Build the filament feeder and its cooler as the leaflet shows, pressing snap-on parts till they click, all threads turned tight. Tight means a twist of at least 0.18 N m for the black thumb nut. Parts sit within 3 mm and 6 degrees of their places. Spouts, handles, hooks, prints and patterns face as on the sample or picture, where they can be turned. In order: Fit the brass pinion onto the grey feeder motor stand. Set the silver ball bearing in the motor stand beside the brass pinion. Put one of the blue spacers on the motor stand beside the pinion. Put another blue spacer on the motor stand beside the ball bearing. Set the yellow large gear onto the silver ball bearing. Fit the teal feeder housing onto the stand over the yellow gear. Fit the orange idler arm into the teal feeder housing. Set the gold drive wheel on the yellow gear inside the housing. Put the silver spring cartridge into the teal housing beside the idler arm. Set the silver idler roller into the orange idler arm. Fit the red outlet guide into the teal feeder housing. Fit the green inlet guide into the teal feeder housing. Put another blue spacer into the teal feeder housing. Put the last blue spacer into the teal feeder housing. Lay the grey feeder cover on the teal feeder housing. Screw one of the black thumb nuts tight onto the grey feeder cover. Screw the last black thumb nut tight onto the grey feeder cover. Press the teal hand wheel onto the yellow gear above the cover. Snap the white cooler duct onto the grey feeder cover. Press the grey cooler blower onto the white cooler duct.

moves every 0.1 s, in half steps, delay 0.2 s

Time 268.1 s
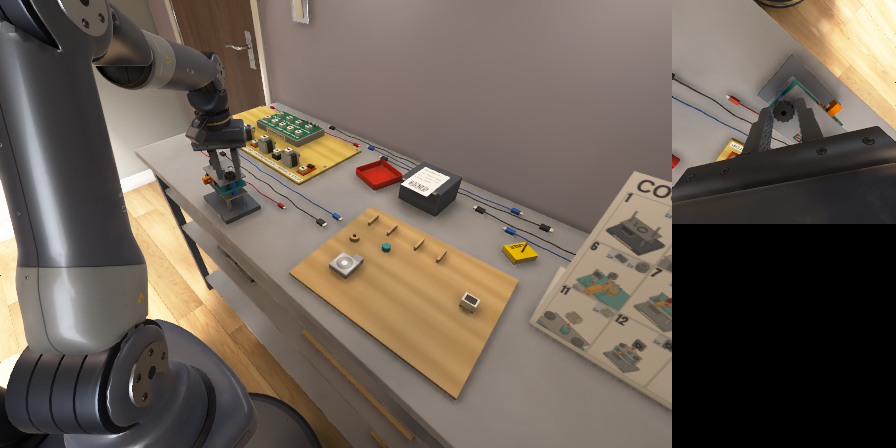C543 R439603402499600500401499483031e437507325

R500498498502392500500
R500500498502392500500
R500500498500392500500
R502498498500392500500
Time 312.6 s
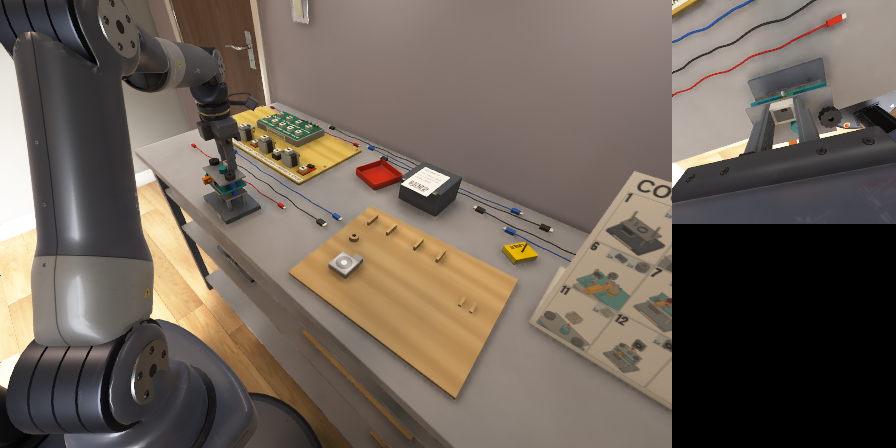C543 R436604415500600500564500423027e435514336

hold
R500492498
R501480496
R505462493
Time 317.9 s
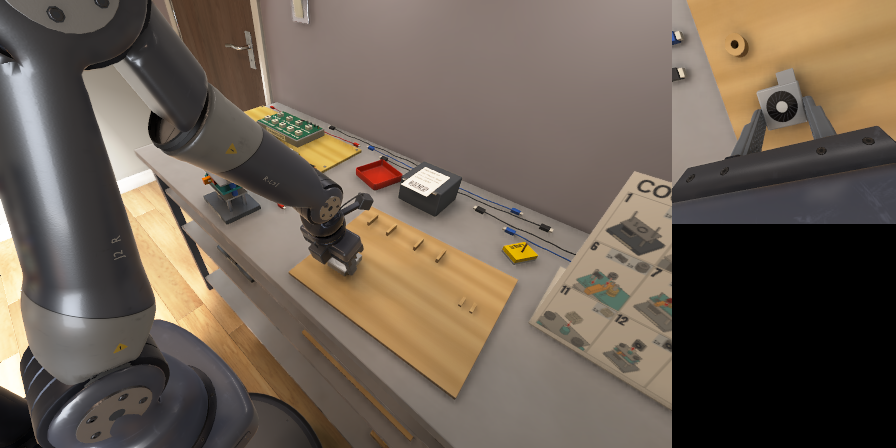C543 R505626352519596523576501436049e458501303

R470476517488470510500
R470476519486466510500
R470478519484466507500
R468480518484468507500
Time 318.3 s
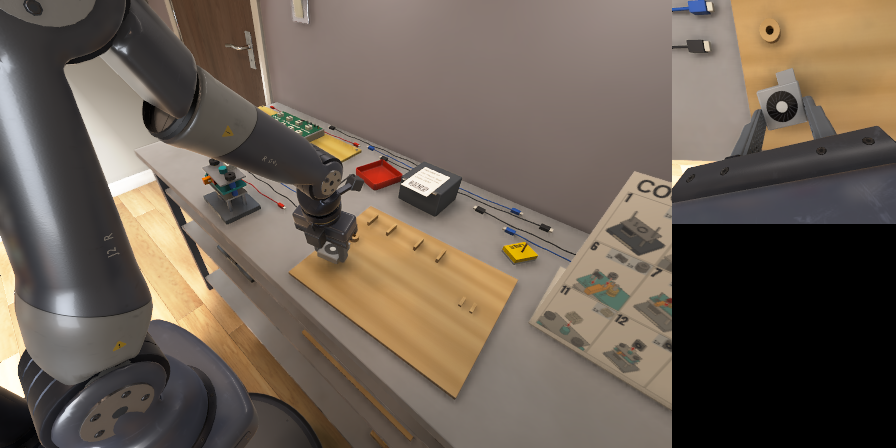C543 R499620355508598517588501453049e455501302

R470482517484468507500
R472482517485468505500
R472482517483468503500
R470482517483466503500
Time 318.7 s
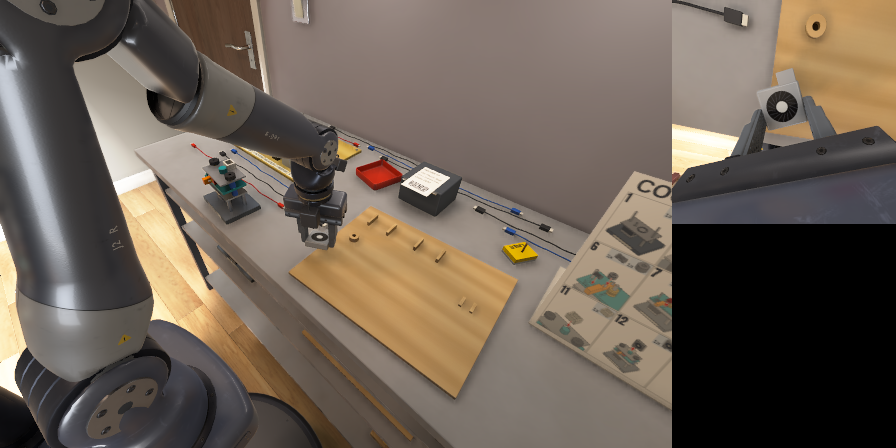C543 R493616359500600506597501476049e454501305

R473484515484468501500
R473482515484468501500
R475482516484468499500
R475484516484468499500
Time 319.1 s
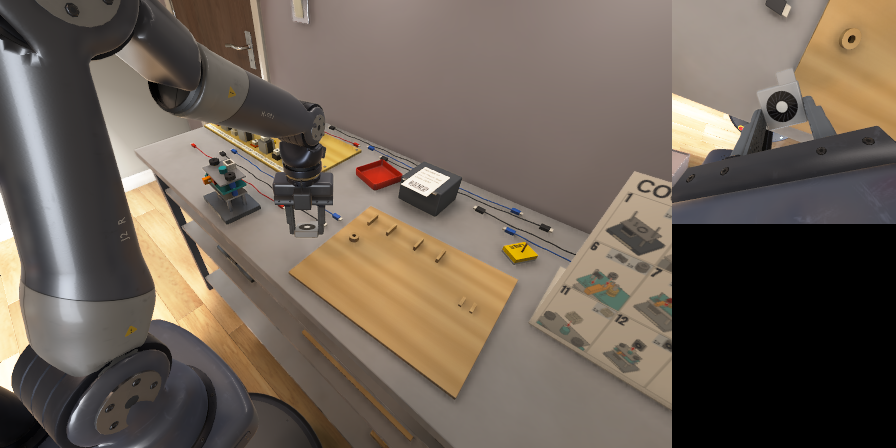C543 R486612363499600493600501501049e453502309

R474484518482466497500
R476484518483466495500
R476484518485468495500
R477482516485468495500
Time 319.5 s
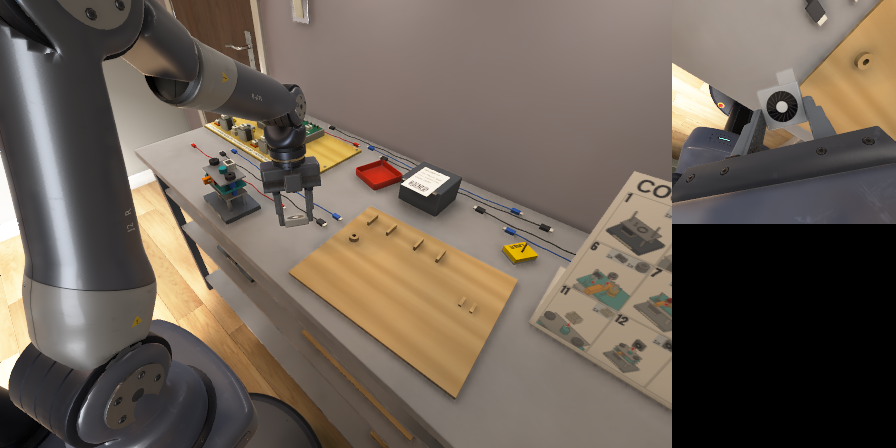C543 R481609368504598480596501527049e450503314

R477482516485468493500
R478484518485468493500
R478484518485468491500
R478484518488468490500
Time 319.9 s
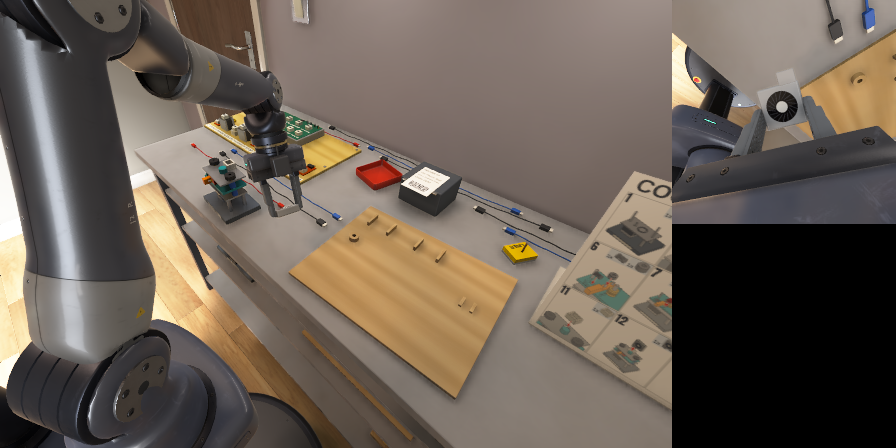C543 R476605372515594471587502549049e447505319

R478484518488468490500
R478484520488468490500
R478482520488468488500
R478482520488468486500
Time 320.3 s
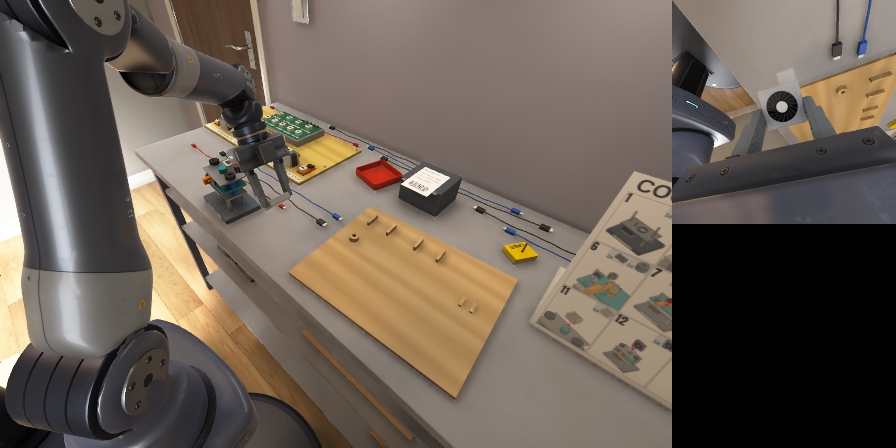C543 R471602376530589466572502569049e442506323

R480484521490468486500
R479484523492468486500
R479482523492468486500
R479482523493468484500
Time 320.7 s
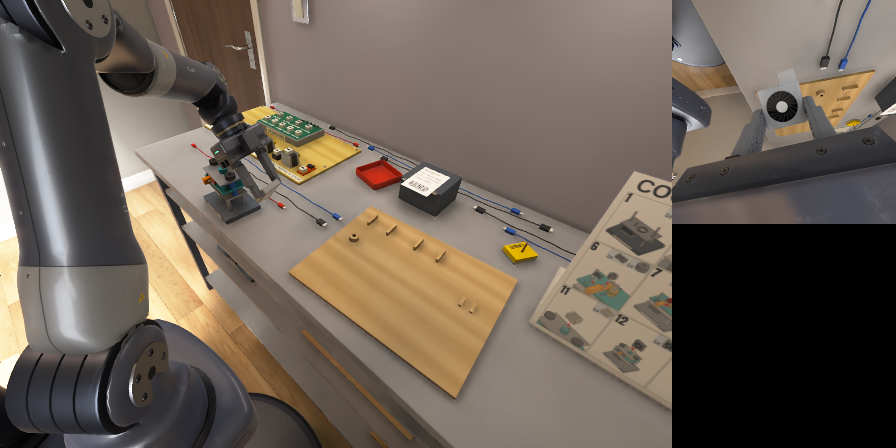C543 R466598382547583469553502585049e437508326

R479484525493466484500
R479484525495466485500
R477484524497468483500
R477484524497468483500
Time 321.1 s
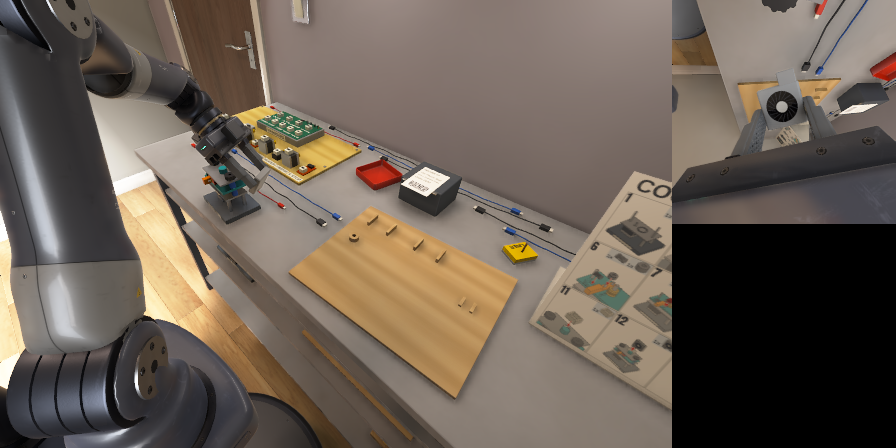C543 R461595388563575478530503595049e431508327

R479484525499468484500
R479484526501468484500
R477484526501468484500
R477484526501466482500
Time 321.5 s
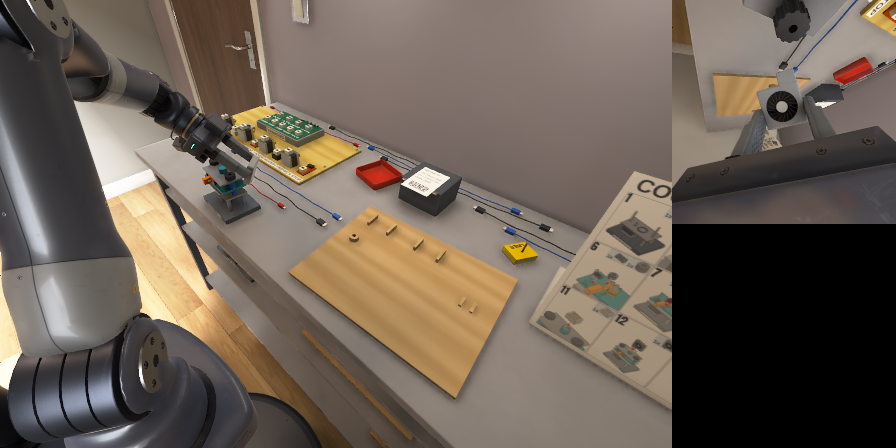C543 R456591394575565495506502600049e426508326

R474484528503466482500
R474484528503468482500
R474484528505468485500
R474486528505466485500
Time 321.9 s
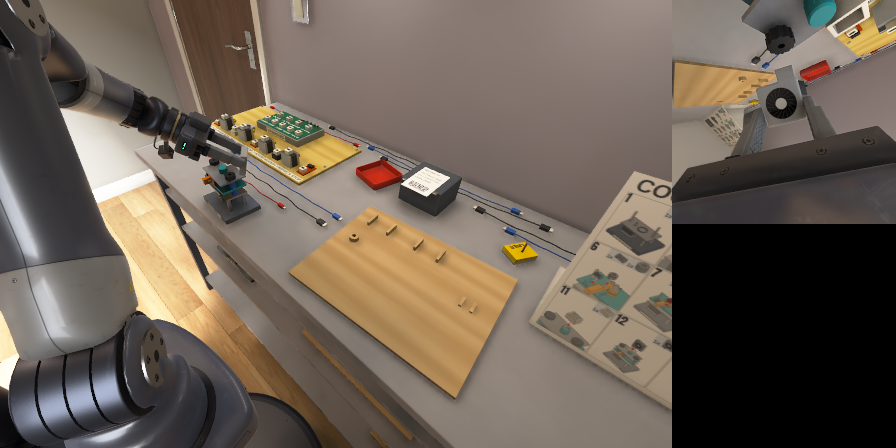C543 R450588400582555515481502598049e423508324

R474486528507468483500
R472488527509468483500
R472492527509468485500
R472496527509468487500
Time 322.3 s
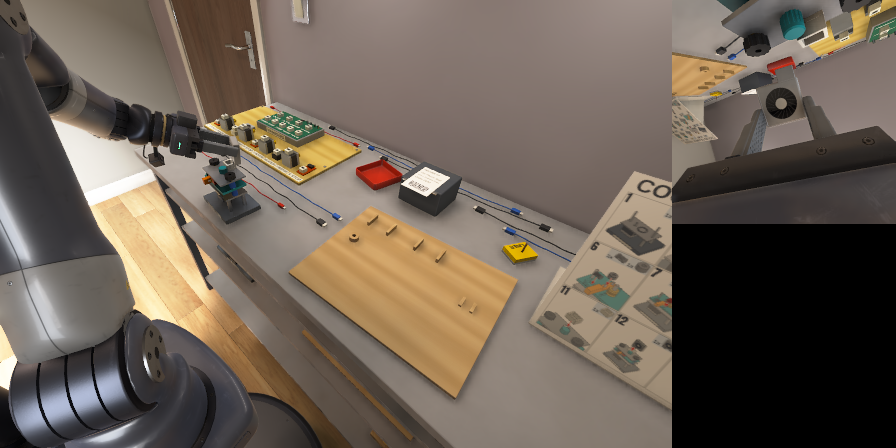C543 R444585407582543538457502590049e420507322

R475504526508470489500
R483512517508478491500
R493520507
R500516500
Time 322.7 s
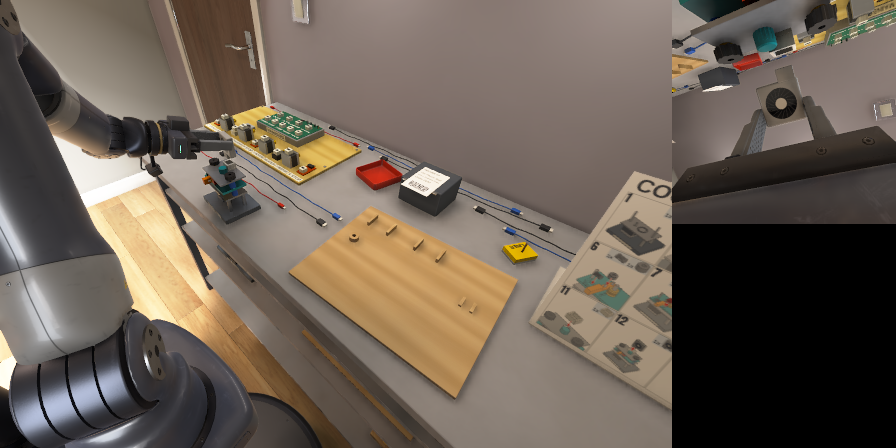C543 R439585413574533558438501578049e418507321

R500508498
hold
hold
hold
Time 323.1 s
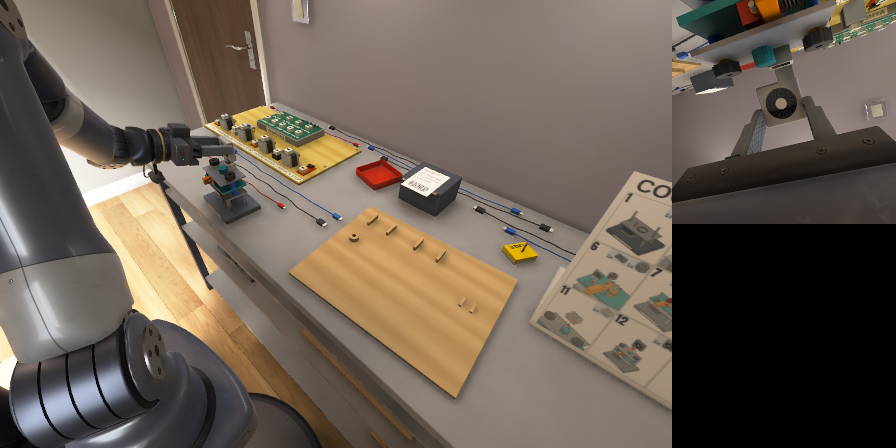C543 R438588413573531560436501577049e417508323

hold
R503498496
hold
hold
R502498498
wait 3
R500500498498500502500
R501502496
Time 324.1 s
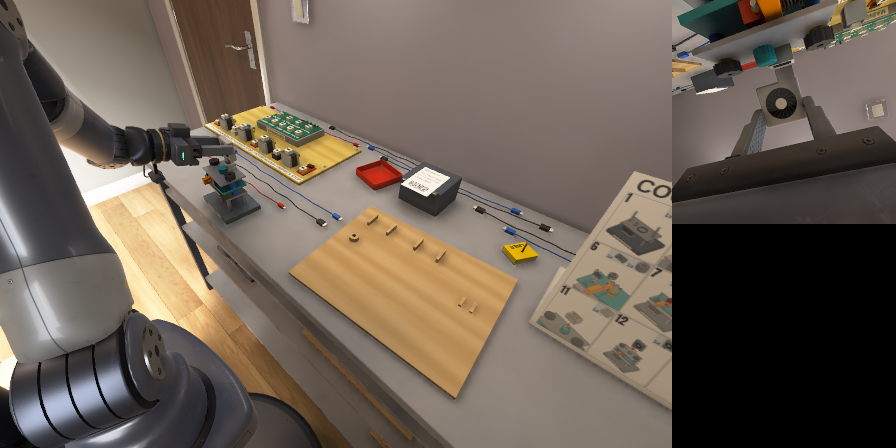C543 R438588413573531560436501577049e417508323

R503502496500500502500
R502504498
R500506498
R500508498
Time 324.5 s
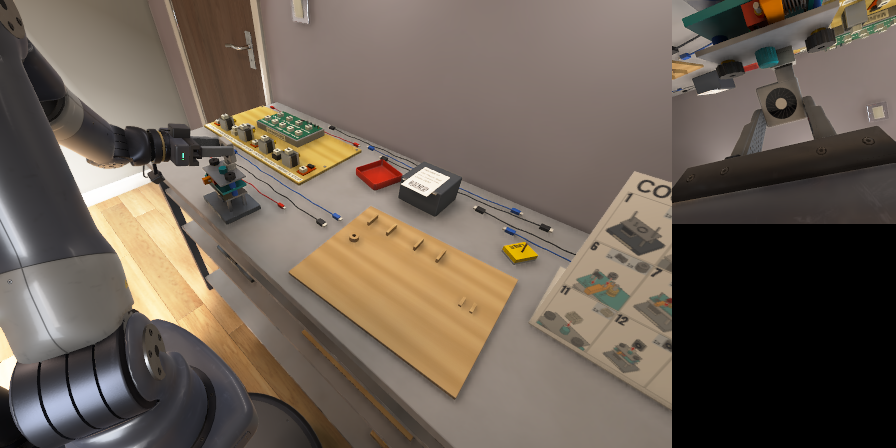C543 R438589413573533560436501577049e418508323

R500510498
R502510500
R502508498
R502504498
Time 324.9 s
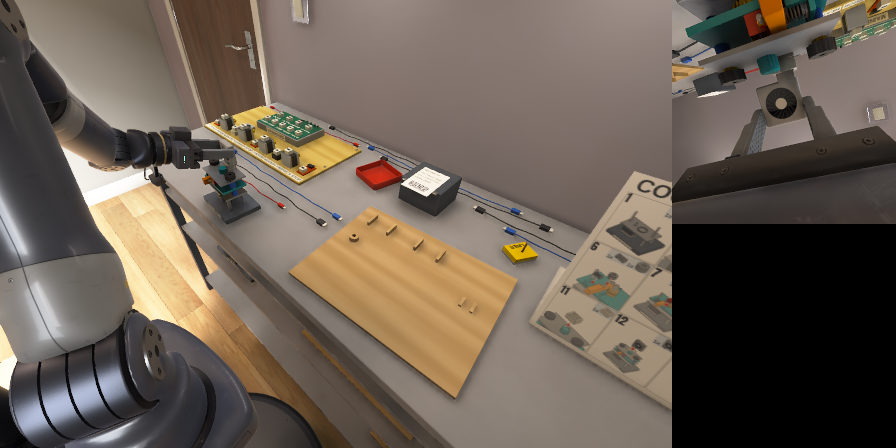C543 R438591413573533560436501577049e417509324

hold
hold
R502506498
R502512498
R502518498
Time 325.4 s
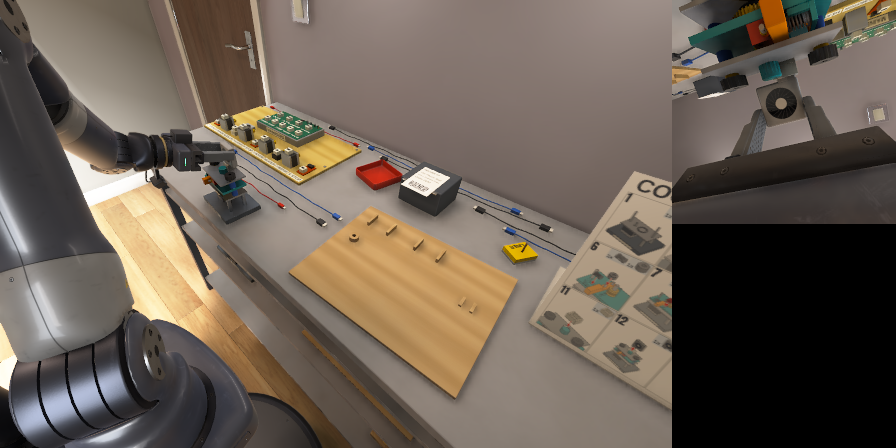C543 R438592413573533560436501577049e417509325

R502522498
R502522500
hold
hold
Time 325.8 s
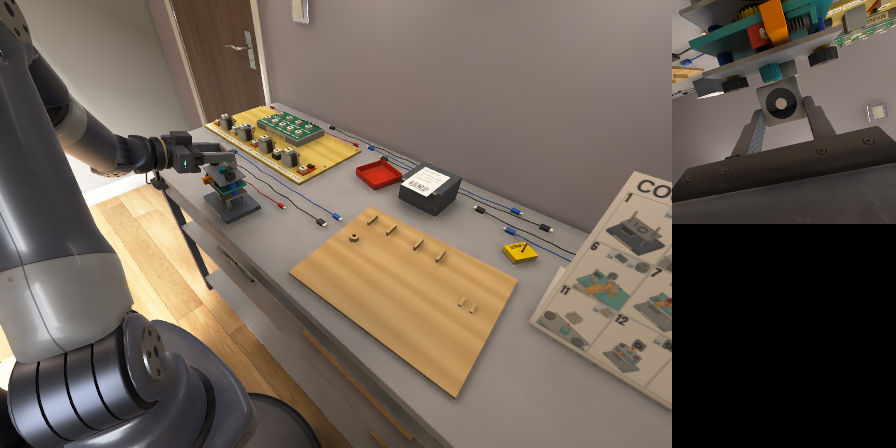C543 R438592413573531560436500577049e416510326

R502514498
R502508498
R502502498
R502496498497500504500
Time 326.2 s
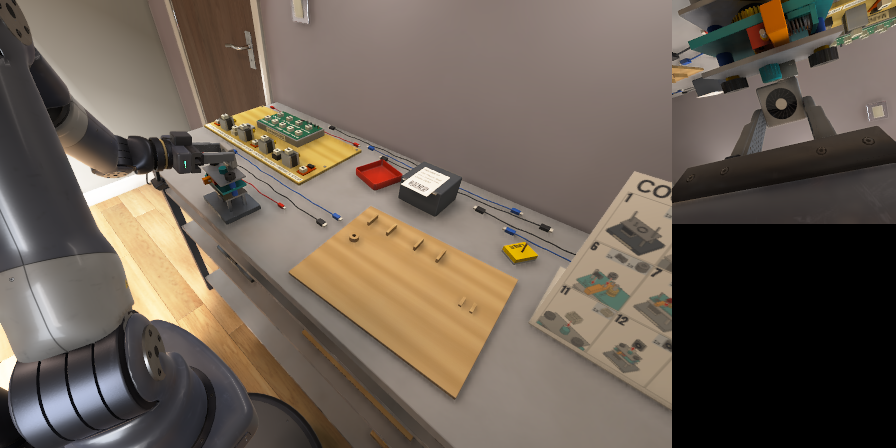C543 R438592413574531560436501577049e416510326

R502494498
hold
hold
R500496498
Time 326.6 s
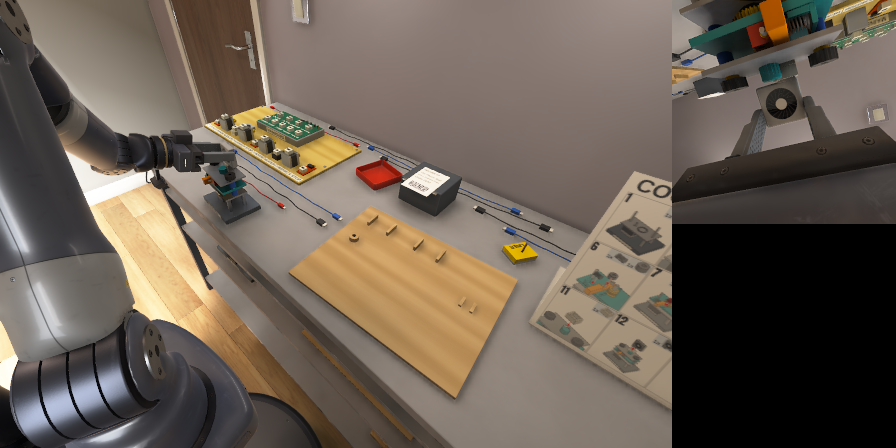C543 R438592413573533560436501577049e417510325

R500498498500500500511
hold
hold
hold
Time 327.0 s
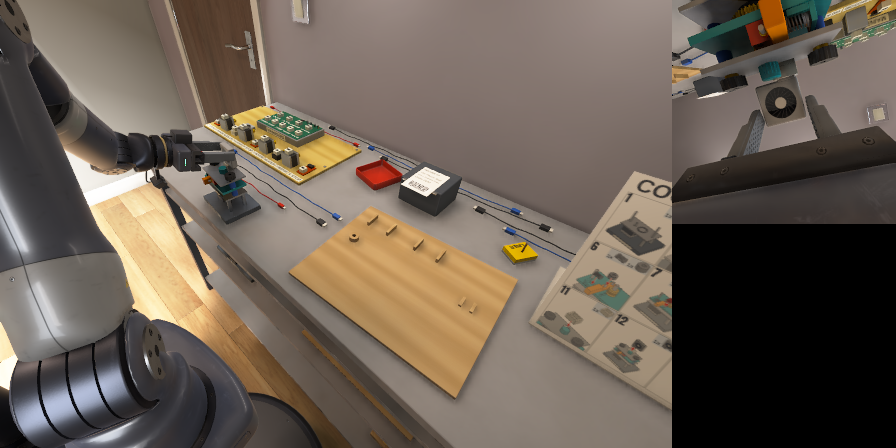C543 R438592413573532560436501577059e417509325

hold
R495498493
R487494483
R469484470
R455474459
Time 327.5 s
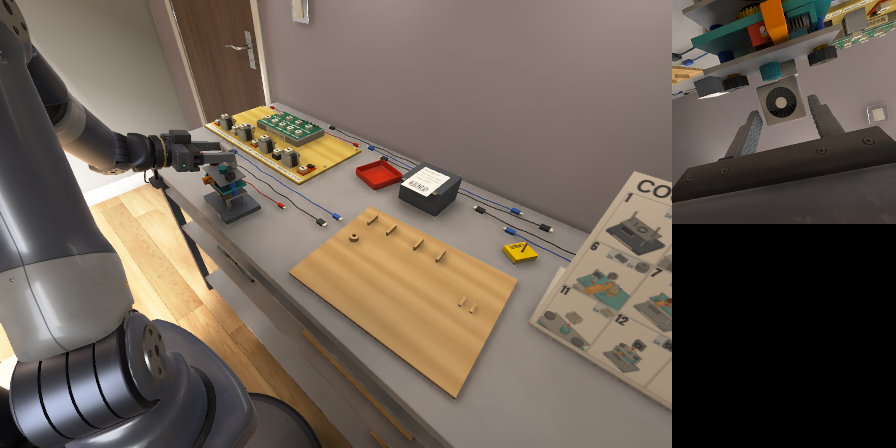C543 R437592412573533560436501577060e416509325

R448458453
R450444454
R459440460
R467446469
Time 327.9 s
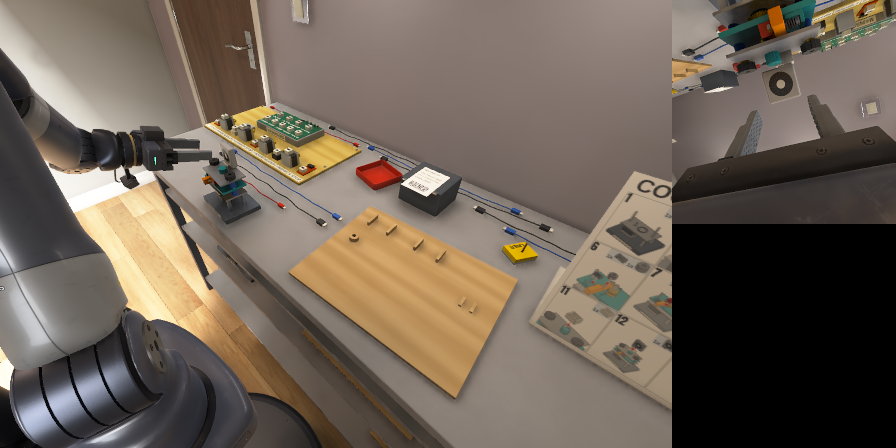C543 R427584403573532560436501577060e414506317

R479462480
R490480490
R497490495
hold
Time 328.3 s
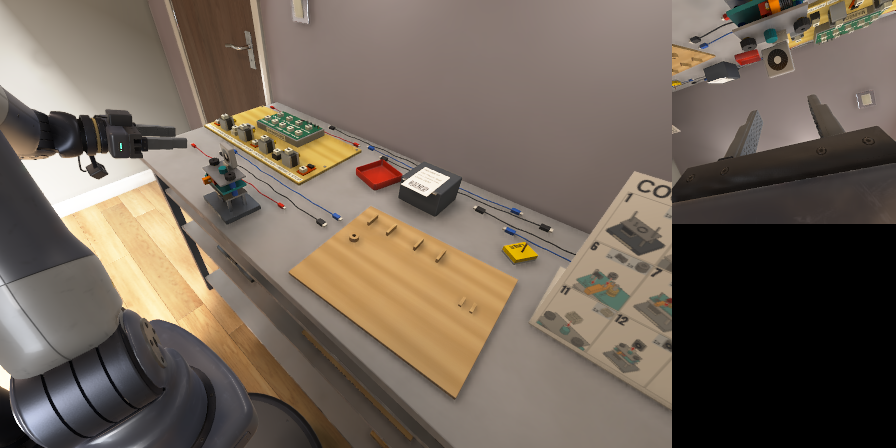C543 R420575398573533560436501577060e416502309

hold
hold
hold
hold
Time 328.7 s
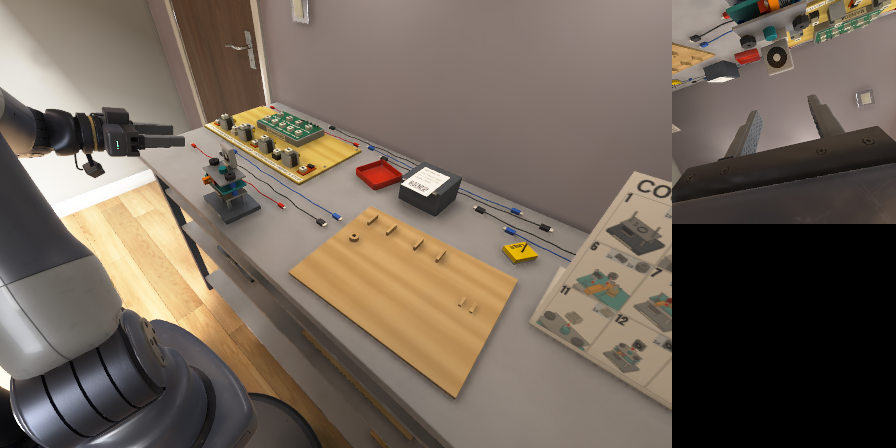C543 R420574398573533560436501577060e416502308

hold
hold
hold
hold
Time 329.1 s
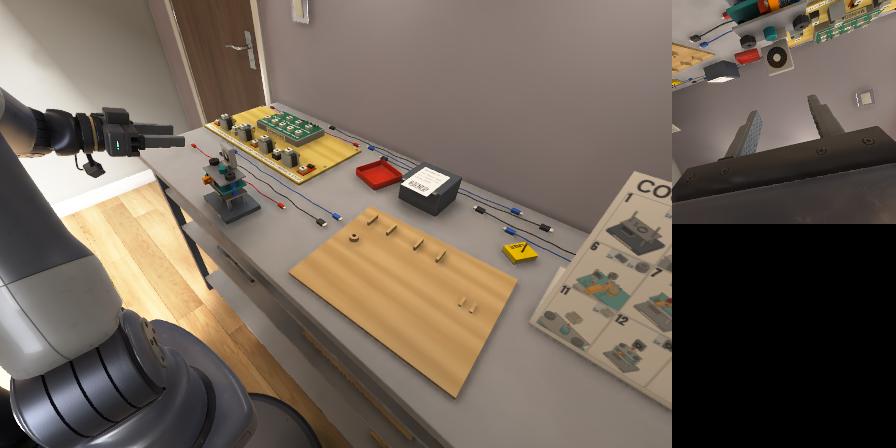C543 R420574398573532560436501577060e416502308

hold
hold
hold
hold
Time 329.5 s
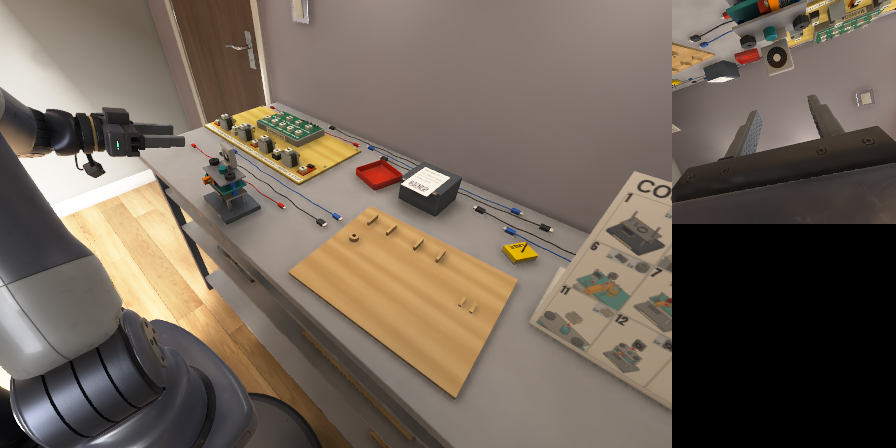C543 R420574398573532560436501577060e416502308

done
